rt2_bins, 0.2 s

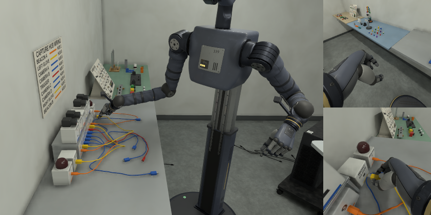R 309 -654 44, 45 -42 -79, -68 -74 0, 1, tips 17 34 124, 16 60 125, 5 40 64, -9 38 59, -21 38 54. L 265 370 241, 19 -49 -85, -93 -36 0, 17, tips 15 -24 124, 15 -69 126, 6 -43 74, -9 -40 66, -21 -39 60. Base. Camera 1180 630 776, -69 -60 -40, -67 74 5

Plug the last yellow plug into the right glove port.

0 129 127 128 128 128 128 255 128 128 128 128 128 128 128 128 128 128 128 128 128 128 128 128 128 128 128 128 128 210 128 128 128 128 128 128 128 128 128 128 128 128 128 128 128 128 128 128
